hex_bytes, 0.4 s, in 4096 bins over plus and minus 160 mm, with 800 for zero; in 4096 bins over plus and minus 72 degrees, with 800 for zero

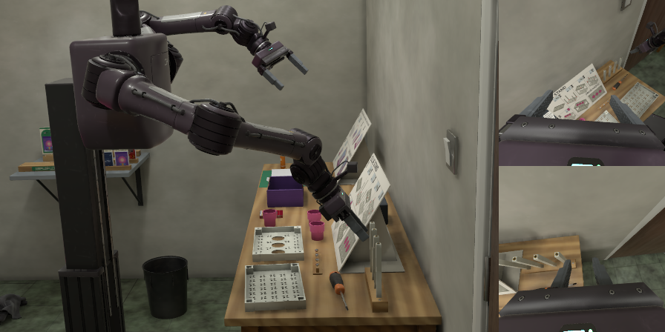R 248 558 1568, 61 79 -7, -11 -1 -99, 40. L 119 229 2074, 65 67 -36, -67 29 -68, 110. Base. Camera 787, -1 23 97, 100 5 0

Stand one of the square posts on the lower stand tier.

81E51F9BF81A7F37E9B4B7FC7FC800800800800000800800800
